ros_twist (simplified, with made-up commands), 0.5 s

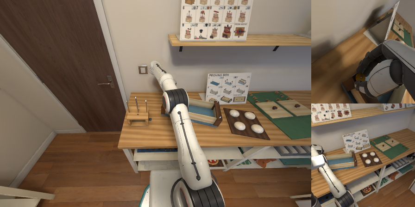R 818 39 1010, 1 0 -100, 21 -98 0, 21, tips 21 45 177, 34 87 178, 8 89 178, -15 61 79, -31 59 72. Base. Head 0 44. Camera 26 158 1615, 72 0 -70, 0 -100 0

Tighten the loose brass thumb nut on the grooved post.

twist: {linear: {x: -0.003, y: 0.002, z: 0.015}, angular: {x: 0.00, y: 0.01, z: 0.67}}
gripper: {position: 0.029}
thumb: {thumb_x: 0.000, thumb_y: -0.011, thumb_z: 0.001}
index: {index_x: 0.000, index_y: 0.010, index_z: 0.000}
middle: {middle_x: 0.000, middle_y: 0.006, middle_z: 0.001}
ring: {ring_x: 0.000, ring_y: -0.001, ring_z: 0.003}
little: {little_x: 0.000, little_y: 0.000, little_z: 0.000}
cmd_vel: {linear: {x: 0.000, y: 0.000}, angular: {z: 0.000}}
head: {pan: 0.00, tilt: 0.00}
